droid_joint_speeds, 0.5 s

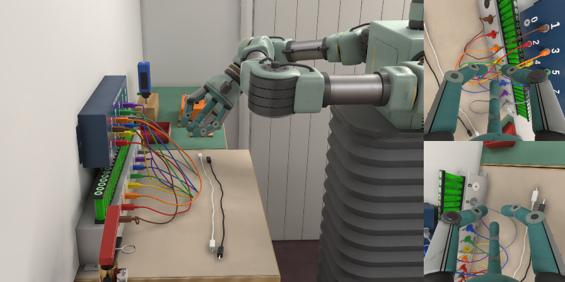R joints 77 39 -85 121 78 -124 -39, 571 -214 137, 67 -25 -70, -65 26 -71, 27, tips 0 -21 147, 19 11 147, -19 11 147. L joints 91 11 -87 107 106 -146 -13, 572 44 219, 67 27 -69, 63 28 72, 26, tips 0 21 147, 18 -11 147, -18 -10 147. Torso joints 419. Base. Camera 549 1194 635, -2 -93 -37, -100 2 0

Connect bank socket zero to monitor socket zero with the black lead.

[0.21, -0.16, -0.33, -0.04, 0.62, -0.44, 1.04, 0.81, 0.000, 0.000, 0.000, 0.000, 0.000, 0.000, 0.000, 0.000, 0.000, 0.15, 0.29, -0.50, 0.29, 0.16, 0.21, 0.62, 0.82, 0.000, 0.000, 0.000, 0.000, 0.000, 0.000, 0.000, 0.000, 0.000, -0.001, 0.000, 0.000, 0.000]
